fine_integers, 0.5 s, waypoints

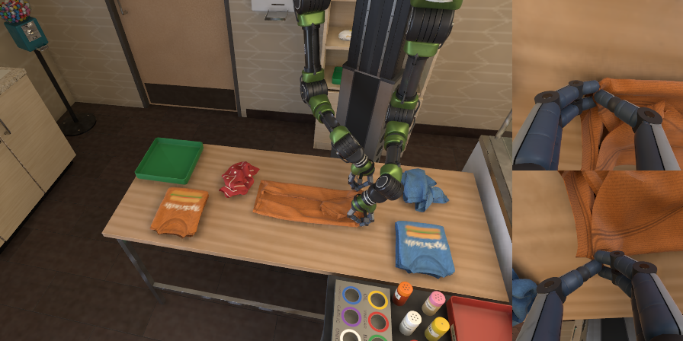R 295 202 70, -1 3 -100, 43 -90 -3, 0, tips 0 -3 140, 12 5 143, -12 6 144. L 412 277 17, -1 2 -100, 49 -87 -2, 0, tips 0 5 139, 12 -6 142, -12 -6 142. Base. Camera 1246 514 1190, -50 -47 -73, -64 77 -6
29548,20229,7011,-30351,-6786,125,0,0,-314,14046,1152,461,14345,-1151,608,14388,41197,27709,1705,-30175,-7875,108,0,0,452,13852,1152,-649,14231,-1151,-636,14198,0,0,0

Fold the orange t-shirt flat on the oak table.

29539,20224,6995,-30352,-6785,127,0,0,1567,12911,1151,-1138,13507,-1152,-1096,13449,41519,27158,1641,-30173,-7867,109,0,0,-1209,12971,1151,963,13545,-1152,944,13521,0,6,1
